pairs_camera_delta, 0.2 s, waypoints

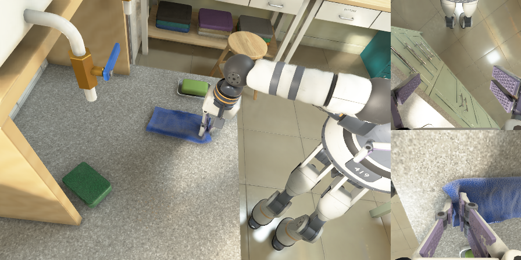R 34 -5 741, -26 54 80, -94 -32 -9, 11. L 395 103 535, -14 57 81, 74 60 -30, 120. Camera 613, 14 -57 -81

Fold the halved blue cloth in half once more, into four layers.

R: position x=-6 y=-2 z=+0 rotation rx=-0.1 ry=+0.1 rz=-0.1 grip=-11 | L: position x=+0 y=+0 z=+0
